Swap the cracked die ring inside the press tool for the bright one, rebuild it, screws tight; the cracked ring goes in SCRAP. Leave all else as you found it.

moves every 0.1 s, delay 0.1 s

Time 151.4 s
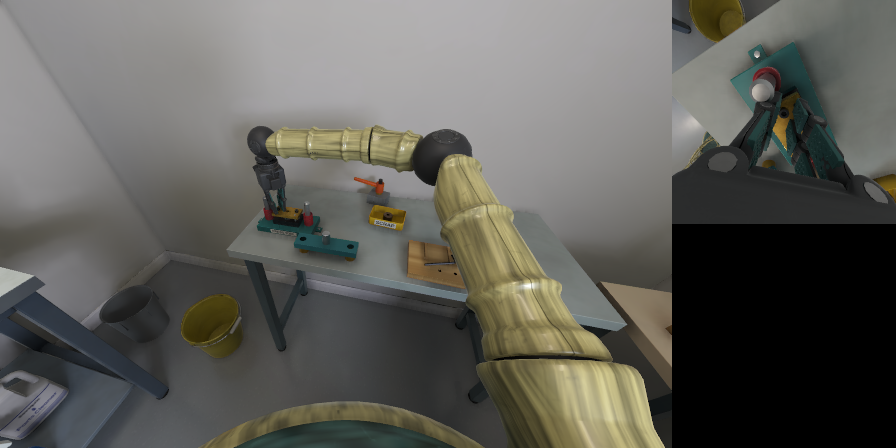C538 R450611418501600506585496553018e558546365

R499502501499500500491
R499501501499500500491
R499501501500500500491
hold
hold
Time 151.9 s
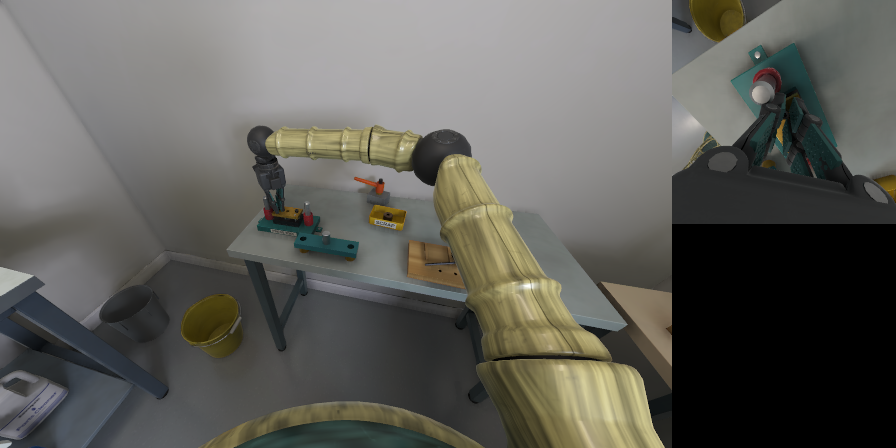C538 R450611418501600506584496553009e558546365

hold
hold
R500500500500505500503
R500500500500510500503
R500500500500512501495
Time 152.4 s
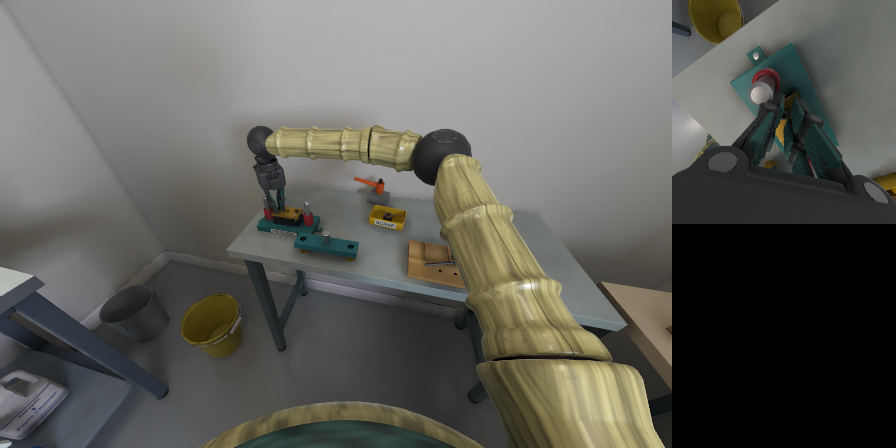C538 R450611418502600505588496547012e558545365

R500500499500511501500
hold
R500500499500502500500
hold
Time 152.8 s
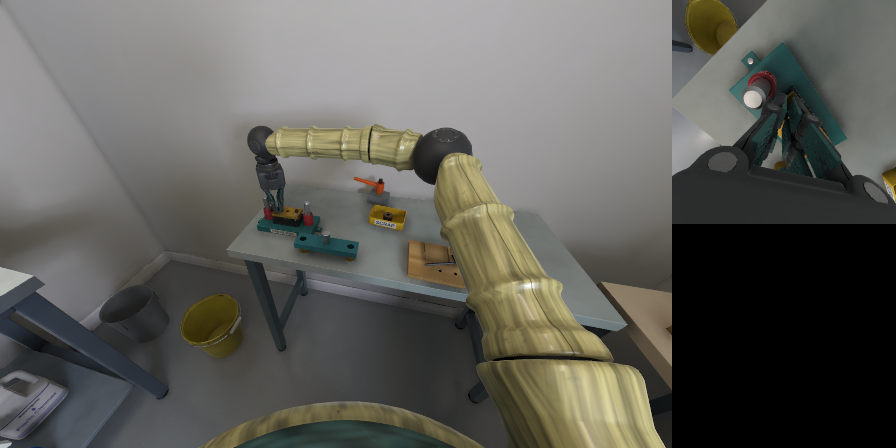C538 R450611418501600505593497538007e558545365

hold
hold
hold
R500500499500505500500
R500500500500510500500
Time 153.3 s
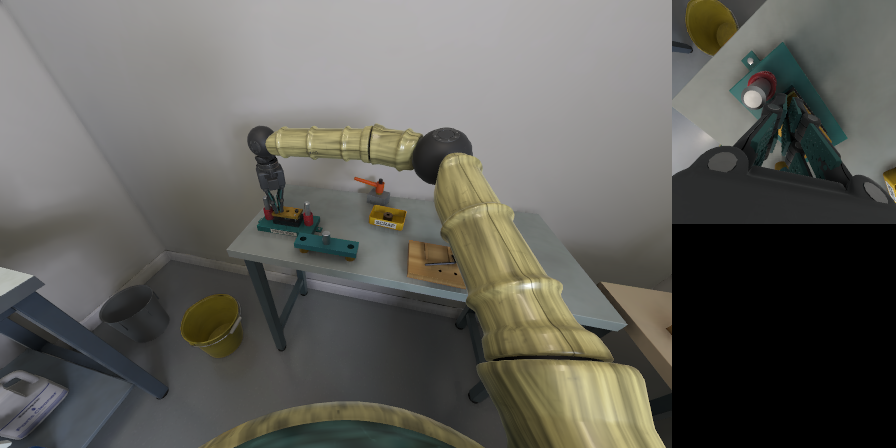C538 R450611418501600505594497535005e558545365

R500500500500511500500
R500500500500510501500
R500500500500507501500
hold
